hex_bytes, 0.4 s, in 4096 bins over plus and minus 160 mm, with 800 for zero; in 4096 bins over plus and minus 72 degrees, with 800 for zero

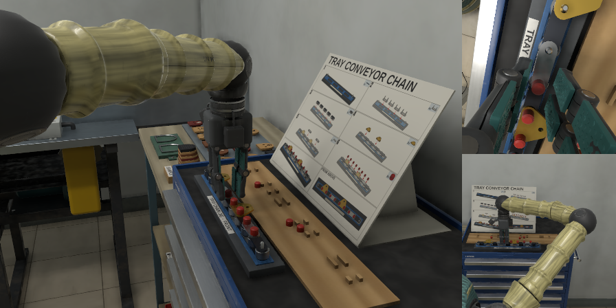R -9 378 834, 0 100 0, 96 0 29, 26. Camera 1400, 0 35 94, 100 1 0

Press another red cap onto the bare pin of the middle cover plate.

7CB82773480180285AC3C
